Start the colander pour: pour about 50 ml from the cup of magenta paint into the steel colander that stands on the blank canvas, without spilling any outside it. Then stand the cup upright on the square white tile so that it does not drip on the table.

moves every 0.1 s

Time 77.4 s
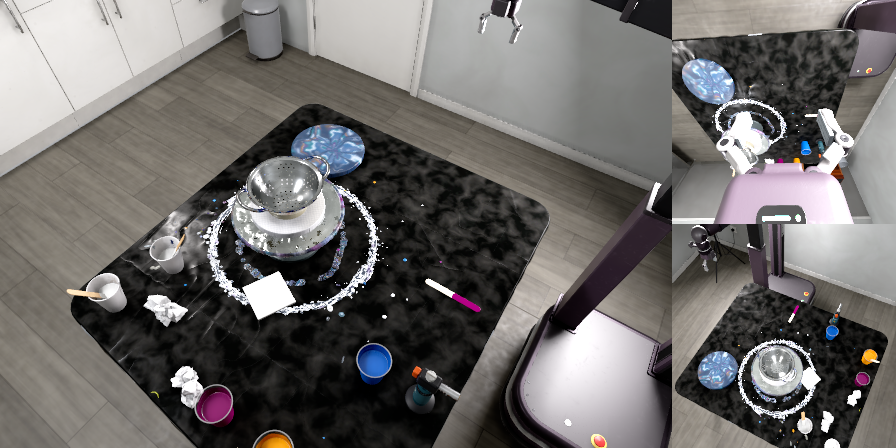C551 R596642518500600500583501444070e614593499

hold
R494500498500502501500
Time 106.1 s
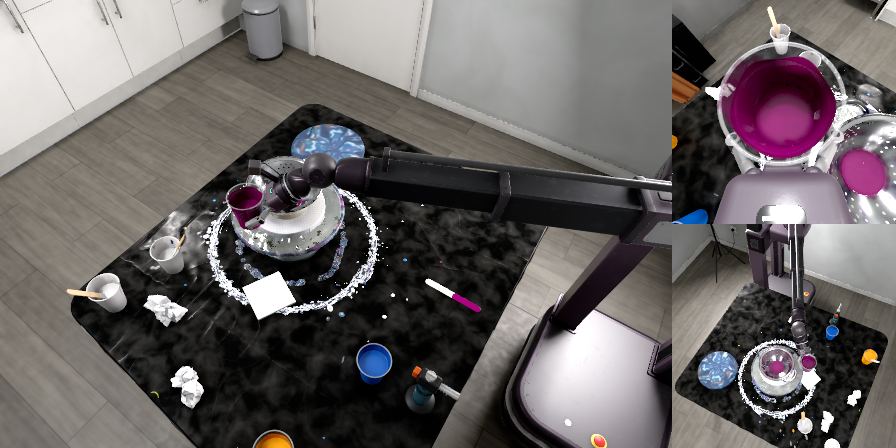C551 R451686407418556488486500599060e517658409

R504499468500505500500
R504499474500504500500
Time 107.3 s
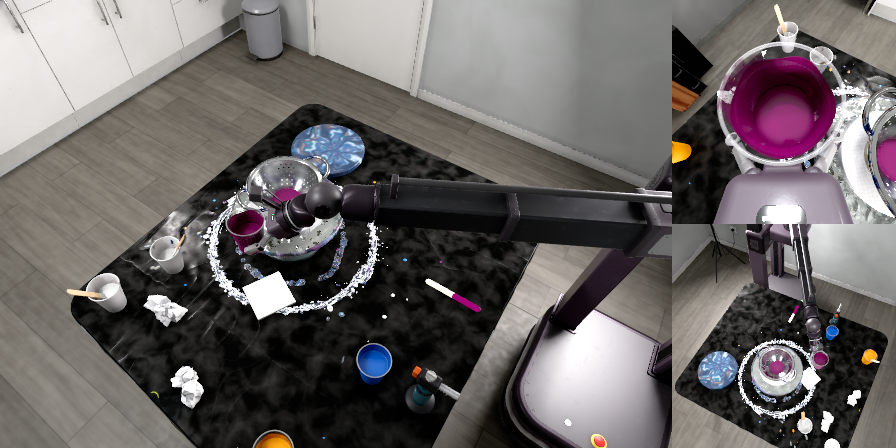C551 R454687393417556494493500600060e520660395

R500518500e500518500
R500522500e500521500
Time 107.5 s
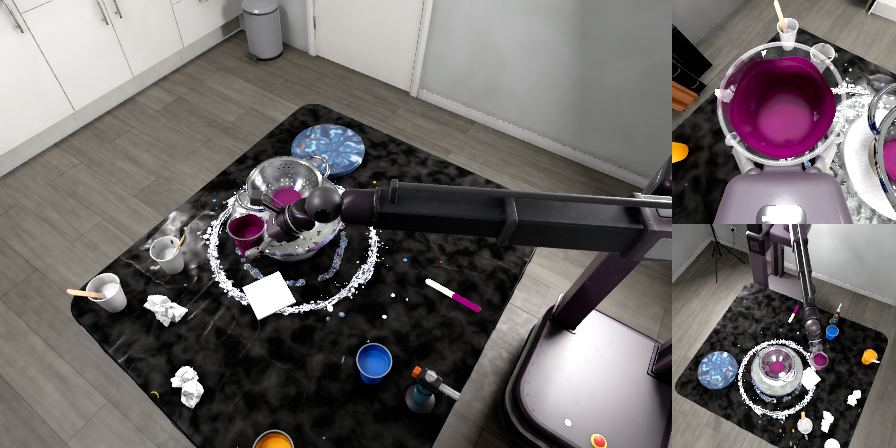C551 R454691393417556494493500600060e520664395

R500526500e499522500
R500529500e498522500
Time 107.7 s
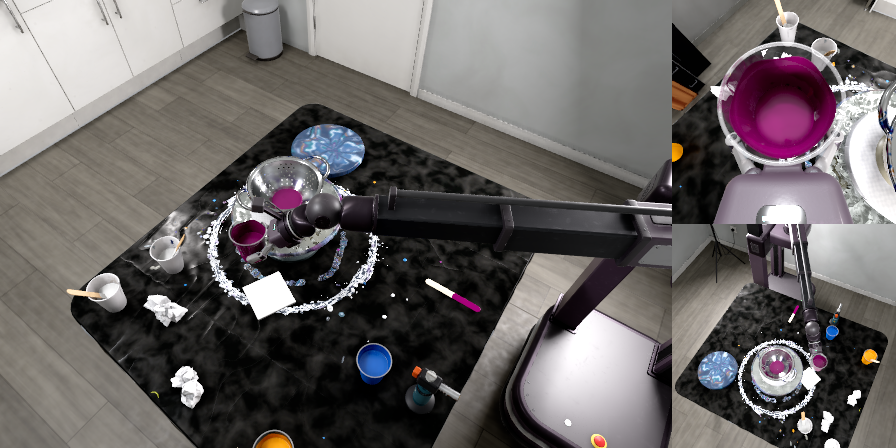C551 R454696393417556494493500600060e520669395

R500528500e498522500
R500525500e500522500
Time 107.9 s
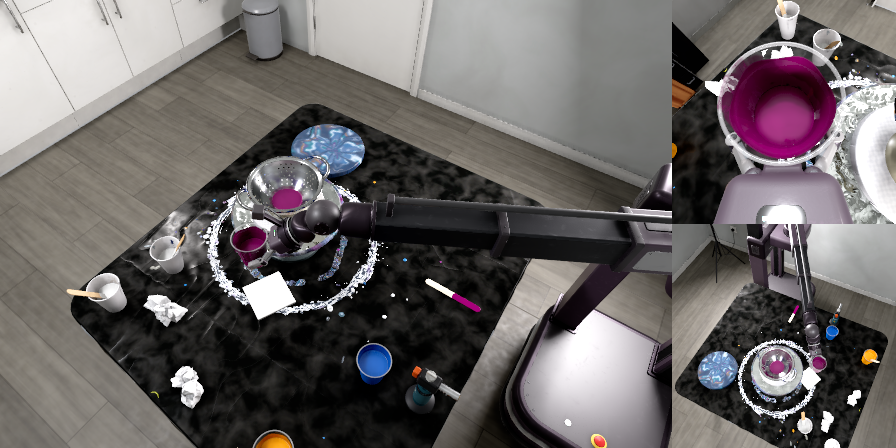C551 R453702393418557494493500600060e519674395

R501525500e500522500
R501525500e500522500
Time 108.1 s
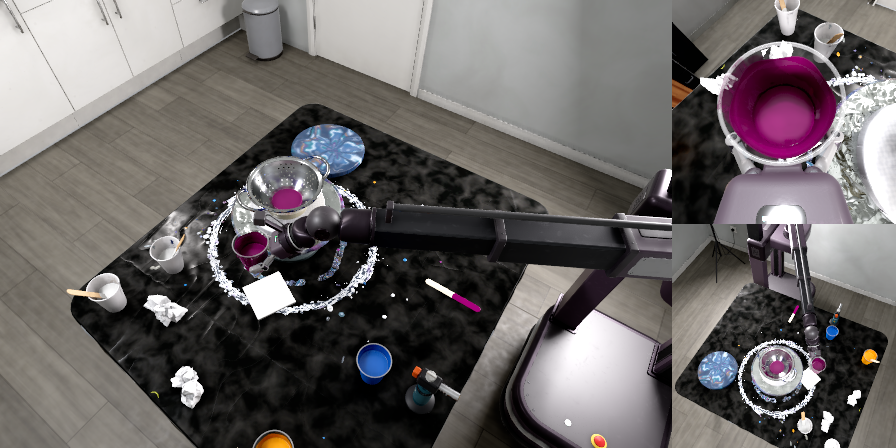C551 R454707393418557494493500600060e519679395

R500525500e500522500
R500525500e499522500
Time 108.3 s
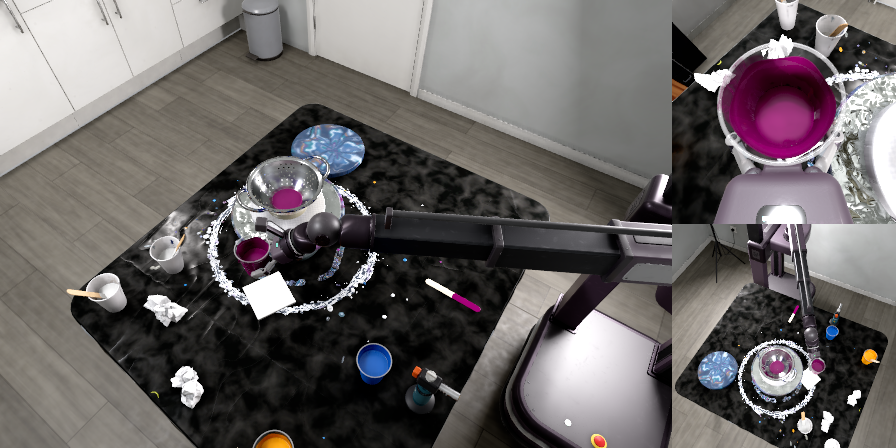C551 R454712393418557494493500600060e519684395

R500525500e500522500
R500525500e500522499
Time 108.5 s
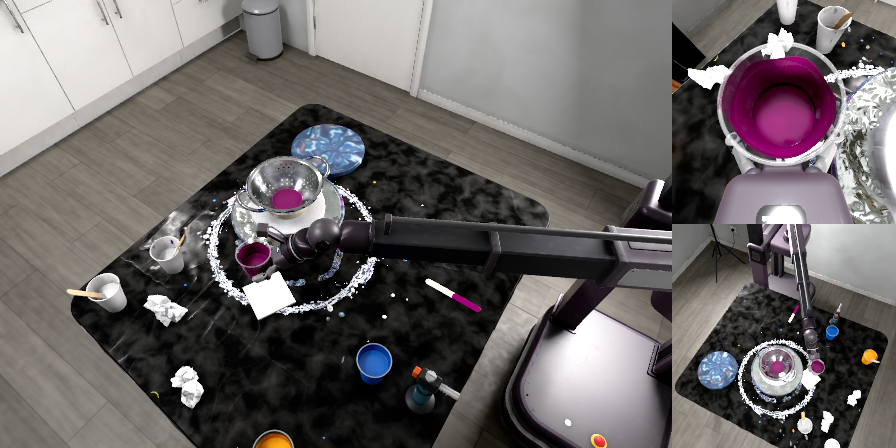C551 R454717393418557494493500600060e519689395

R500525500e500522499
R500526500e499522499
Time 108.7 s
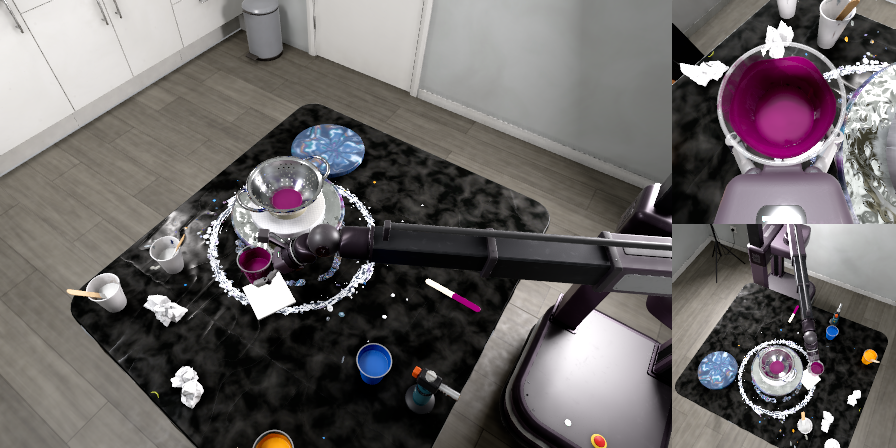C551 R454722393418557494493500600060e519694395

R500526500e500522499
R500525500e500522499
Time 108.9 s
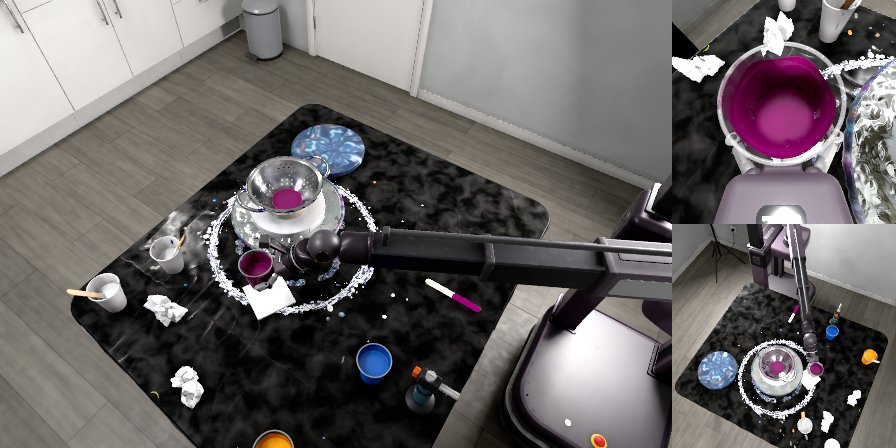C551 R454727393418557494493500600060e519699395

R501525500e500522499
R501525500e500522499
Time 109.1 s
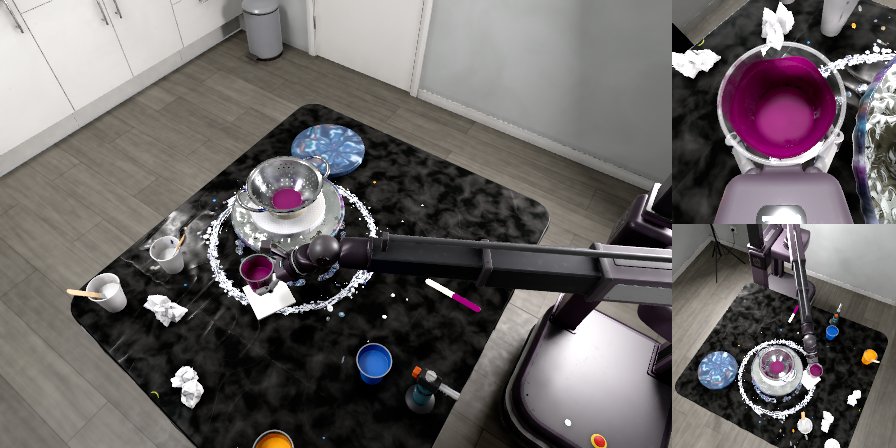C551 R454732393418557494493500600060e519704395

R500526500e499522500
R500526500e499522500
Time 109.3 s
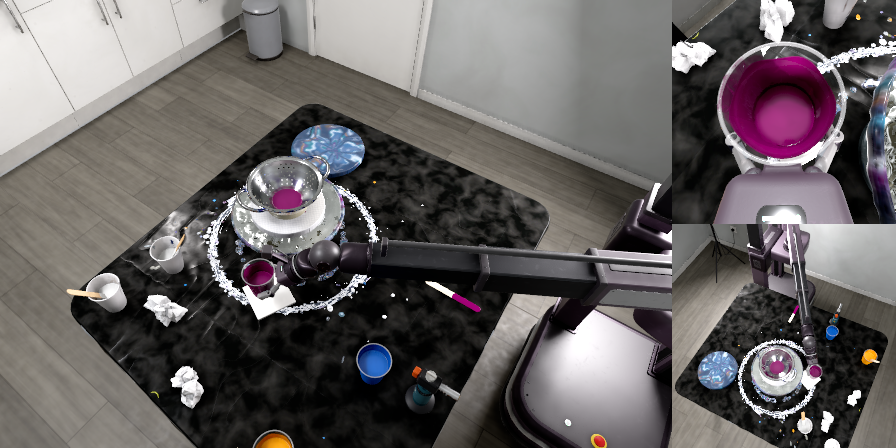C551 R454737393418557494493500600060e519709395

R500525500e500522499
R500524500e500522499
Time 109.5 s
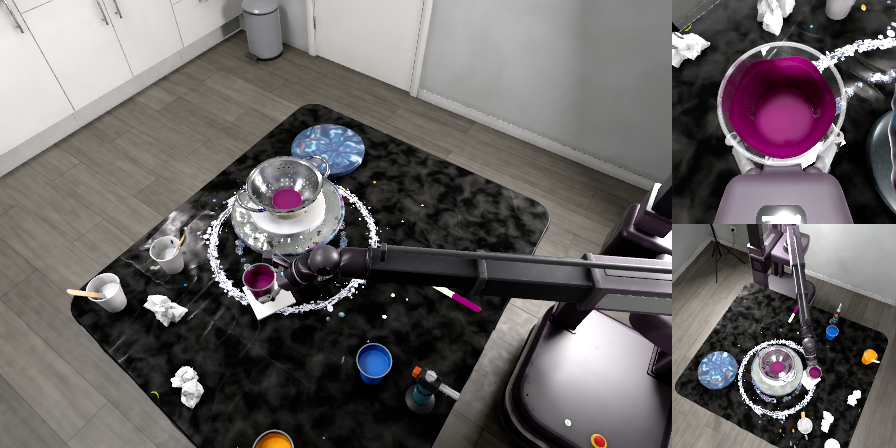C551 R454742393418557494493500600060e519714395

R500522500e501522499
R500519499e502522500
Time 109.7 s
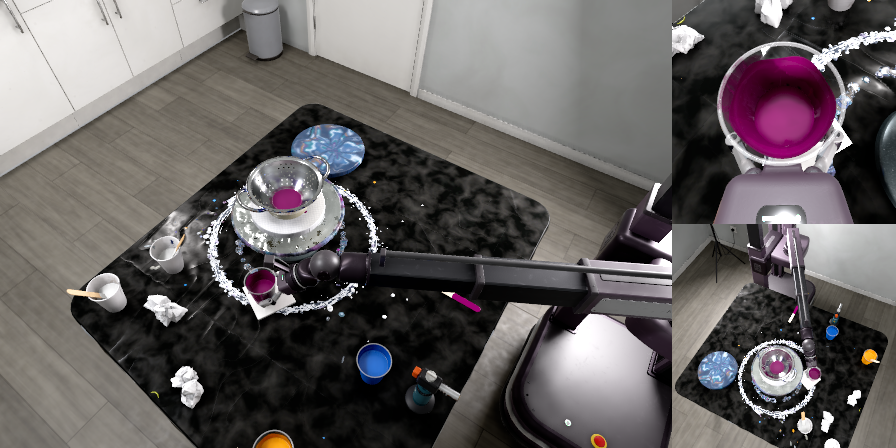C551 R454747393418556494493500600060e519719395

R500513500e501516500
R500507500e500508500
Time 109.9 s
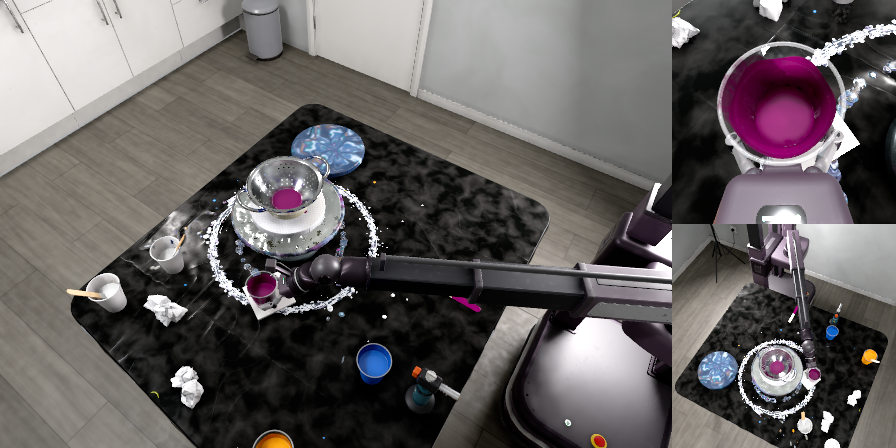C551 R454750393417555494493500600060e520723395

hold
hold
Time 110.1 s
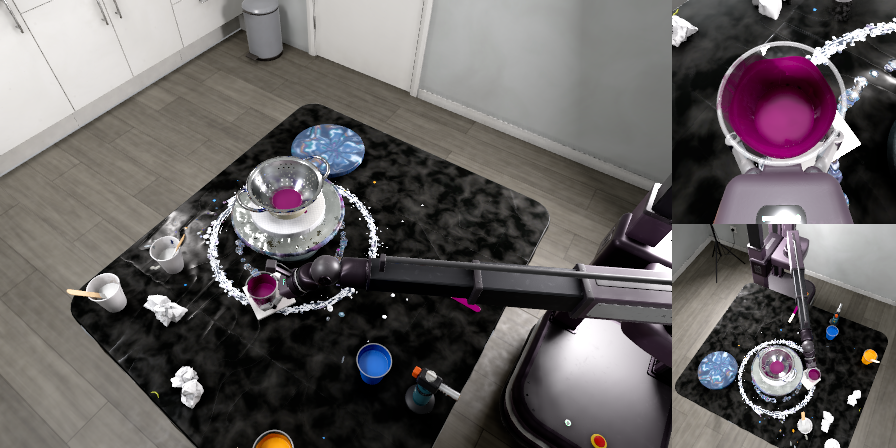C551 R454750393417555494493500600060e520723395

hold
hold
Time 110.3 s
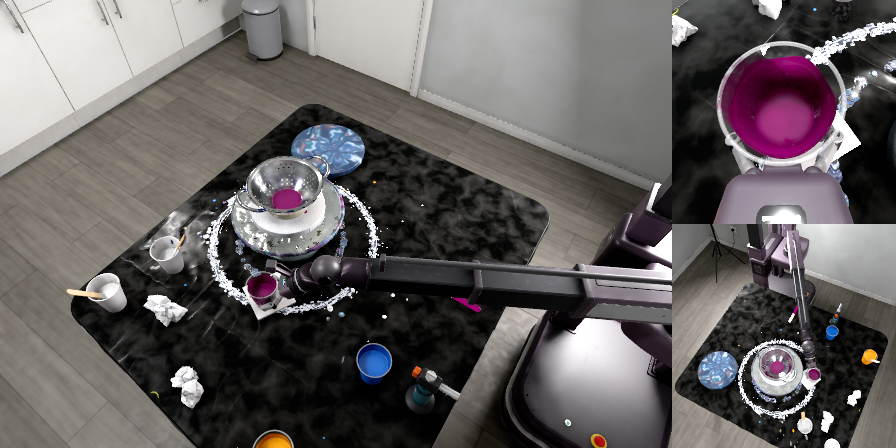C551 R454750393417555494493500600060e520723395

hold
R500501500500500500510
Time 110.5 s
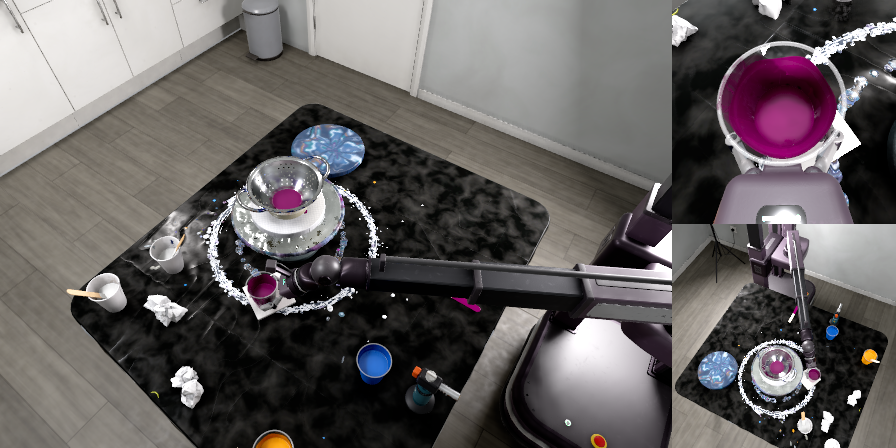C551 R454750393417555494493500600060e520723395

hold
R500500500
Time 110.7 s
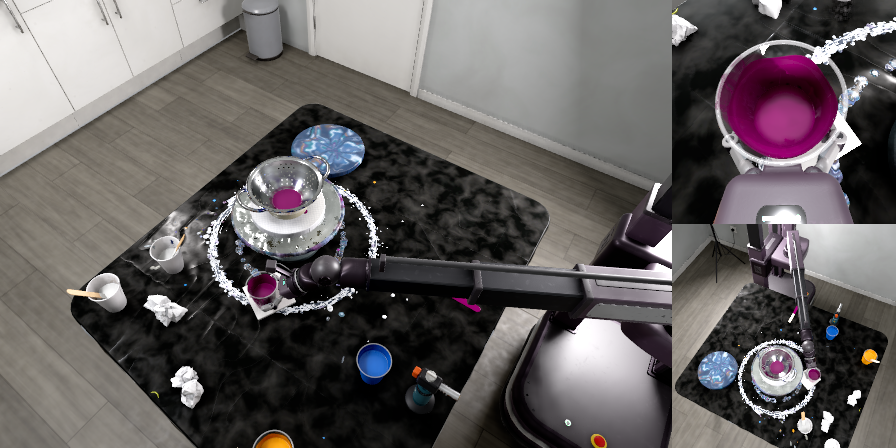C551 R454751393417555494493500600064e520724395

hold
R501499500
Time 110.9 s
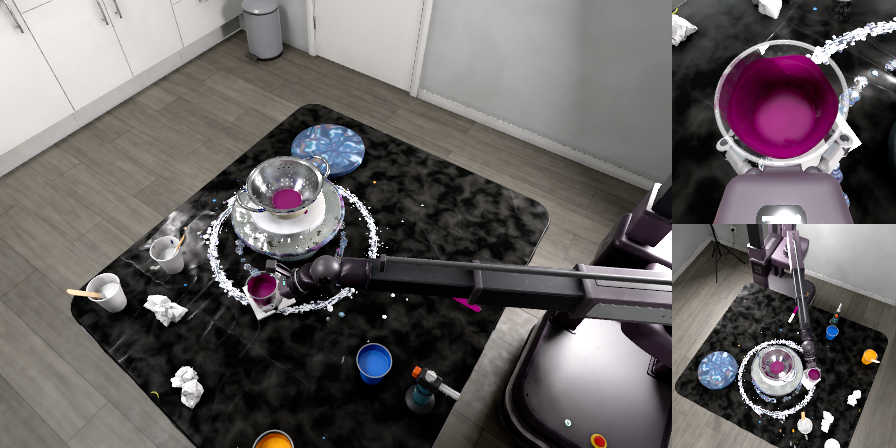C551 R454751393417555494493500600070e520724395

R504499500
R509500500
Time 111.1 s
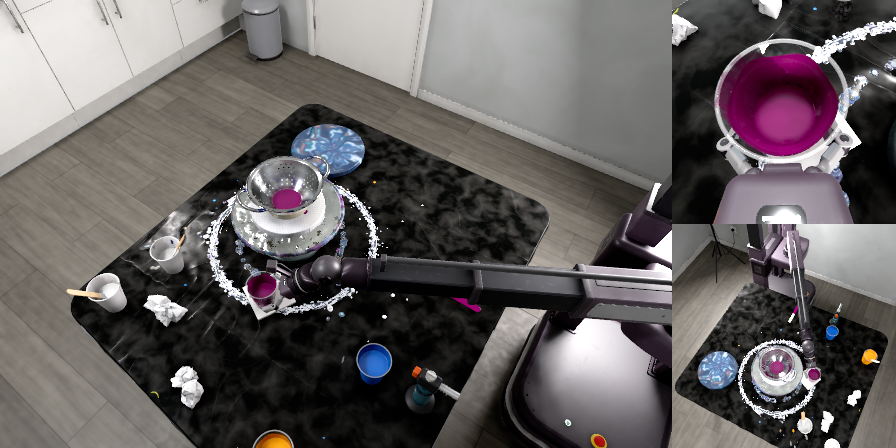C551 R454751393417555494493500600070e520724395

R515500501
R520500501
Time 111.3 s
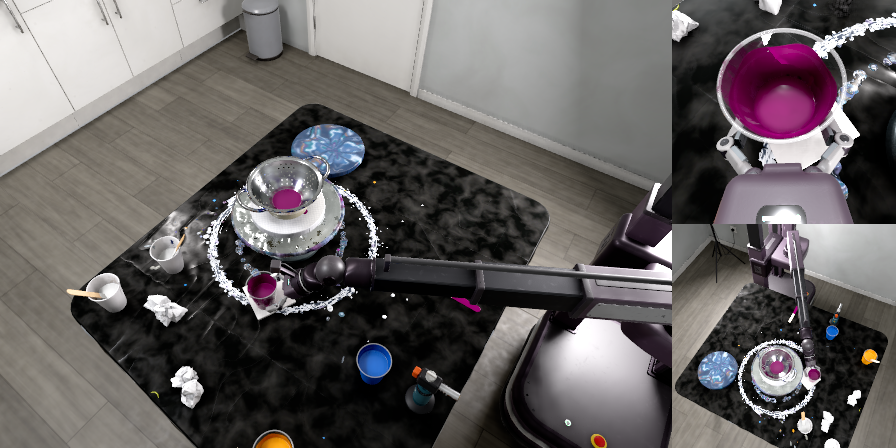C551 R457751393417555494493500600070e523724395

R526499501
R532500502
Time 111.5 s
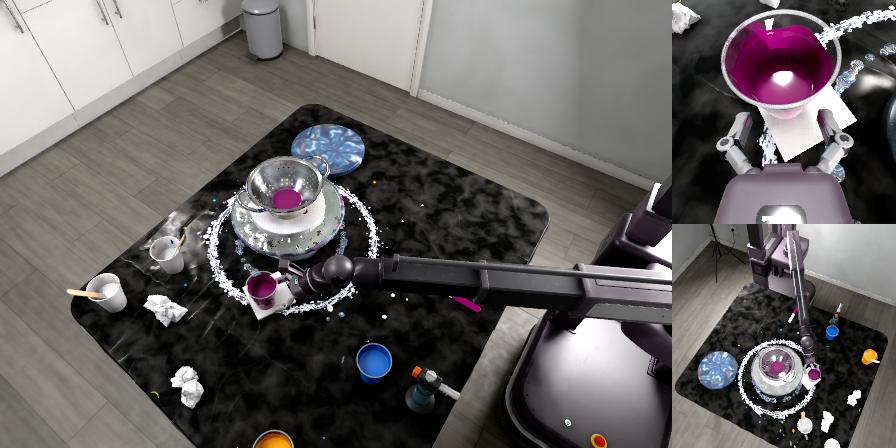C551 R463751394417555494493500600070e529724395

R538500502
R541500502
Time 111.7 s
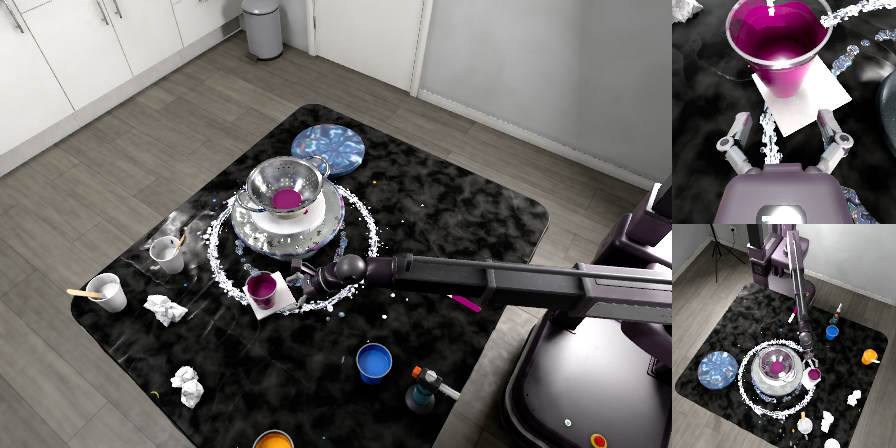C551 R468751394417555494493500600070e537724395

R535500502
R526500502
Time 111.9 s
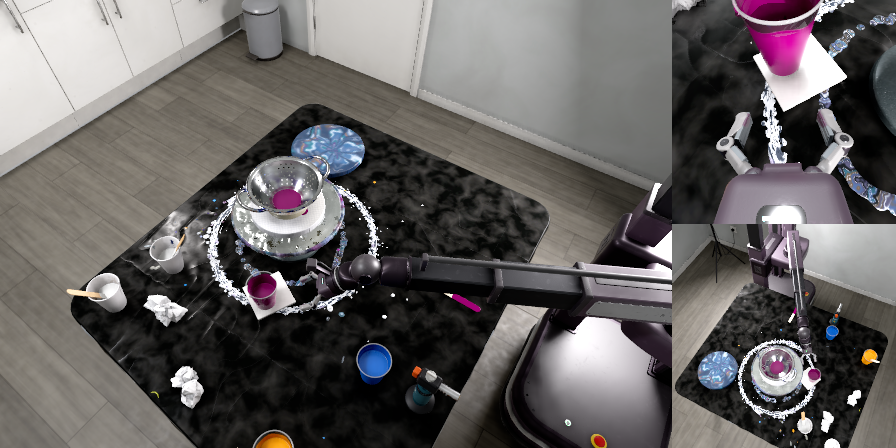C551 R479750395417555494493501600070e545724396

R513500500
R504500500
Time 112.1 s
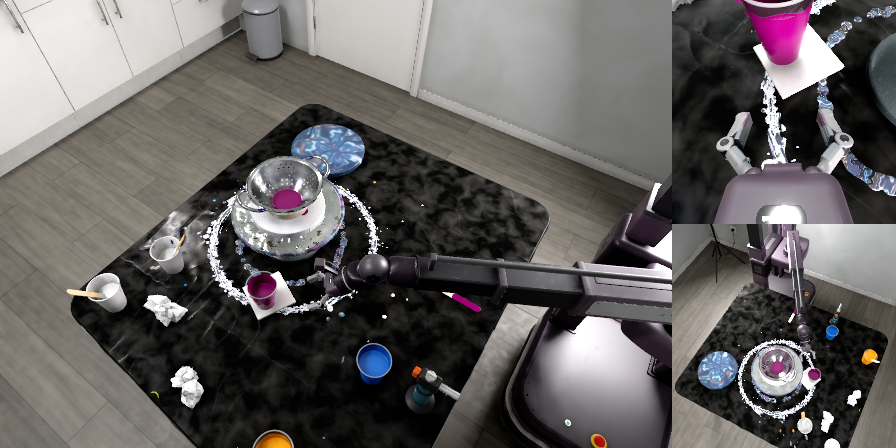C551 R482751395417555494493500600070e548724396

hold
hold
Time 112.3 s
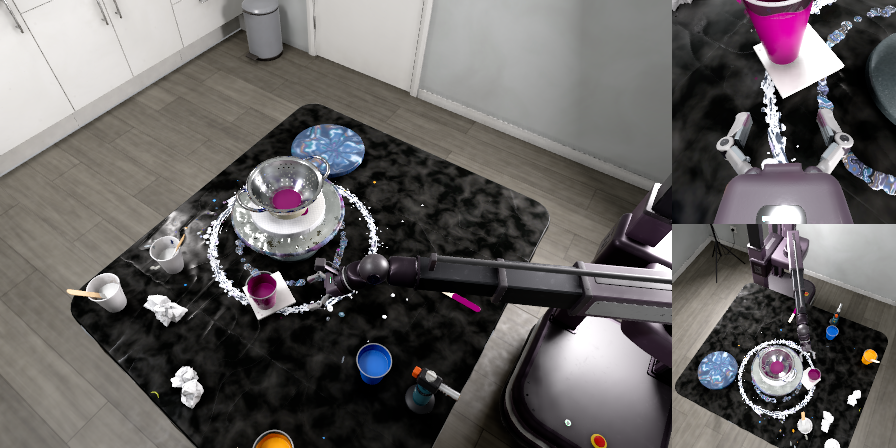C551 R482751395417555494493500600070e548724396

hold
hold
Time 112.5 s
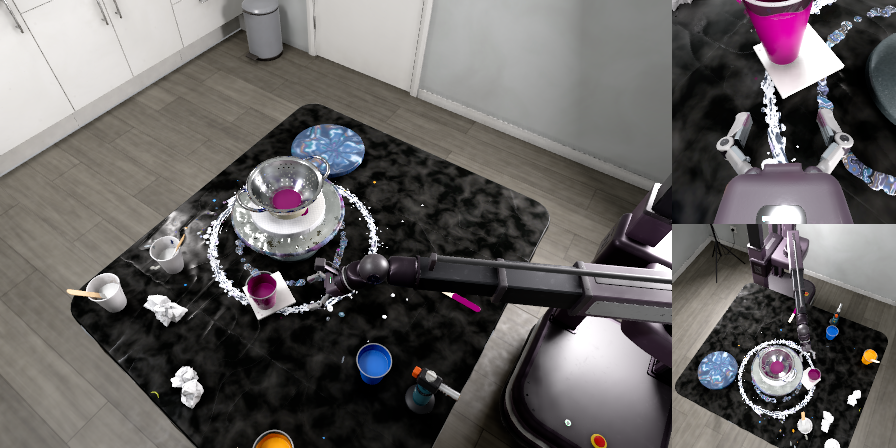C551 R482751395417555494493500600070e548724396

hold
hold
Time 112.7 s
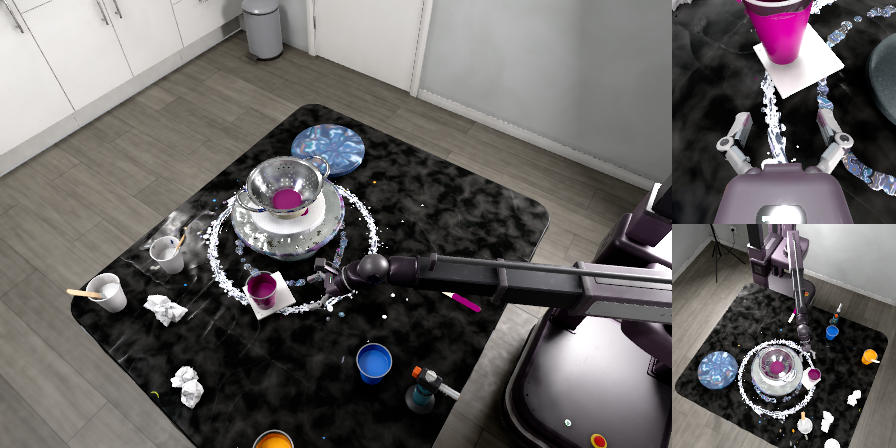C551 R482751395417555494493500600070e548724396

hold
hold
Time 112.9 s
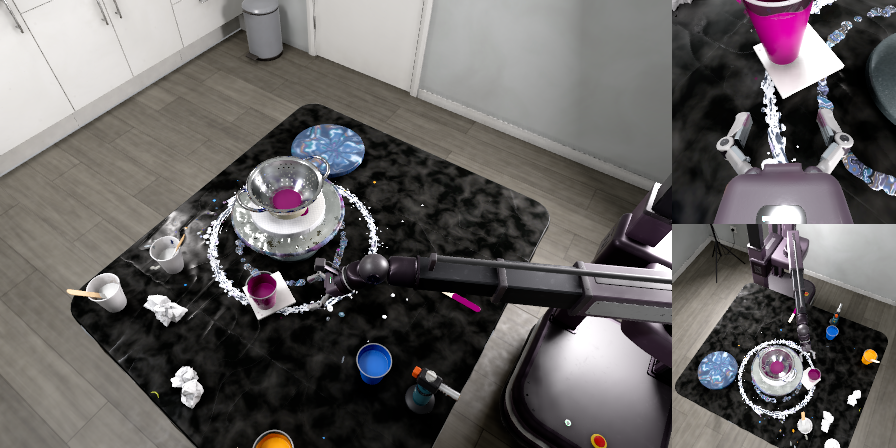C551 R482751395417555494493500600070e548724396

hold
hold
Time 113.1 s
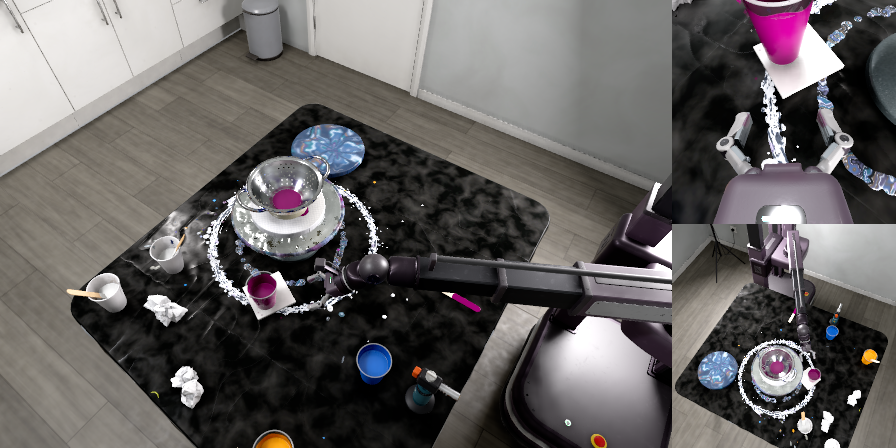C551 R482751395417555494493500600070e548724396

hold
hold
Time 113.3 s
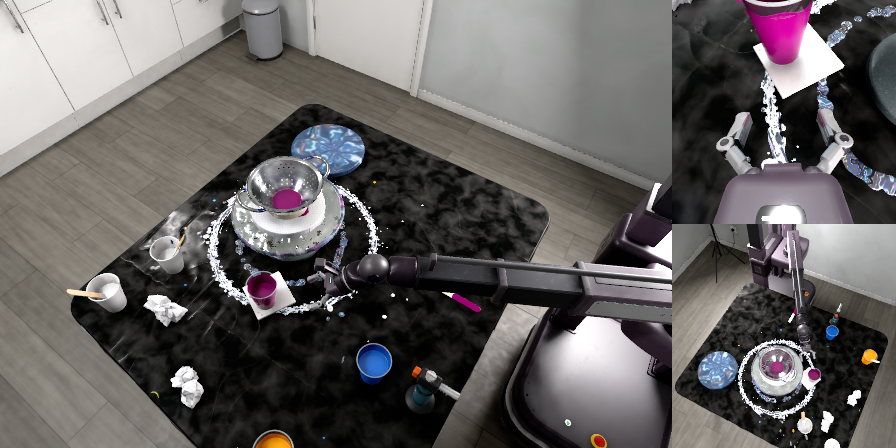C551 R482751395417555494493500600070e548724396

hold
hold
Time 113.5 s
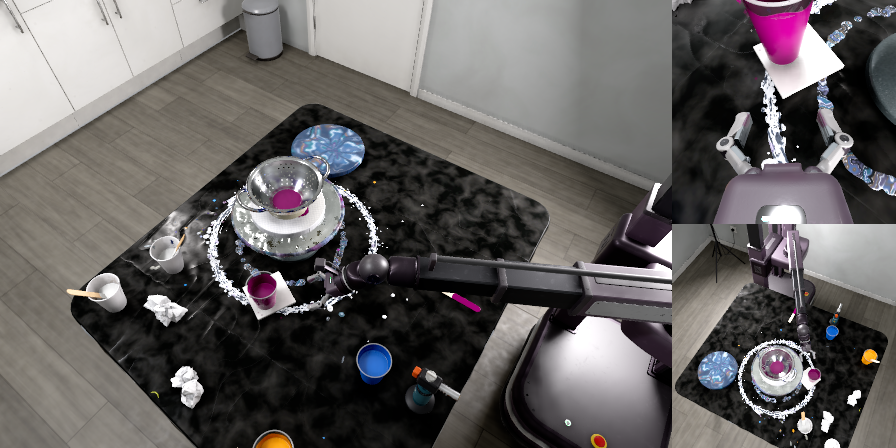C551 R482751395417555494493500600070e548724396

hold
hold
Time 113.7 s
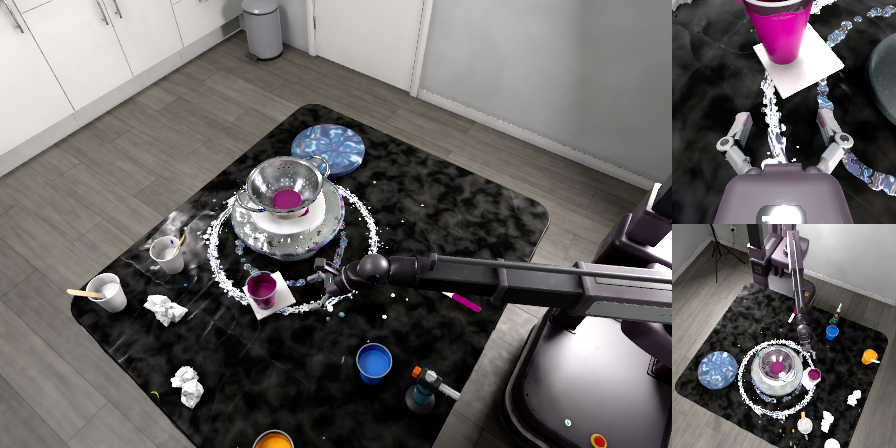C551 R482751395417555494493500600070e548724396

done
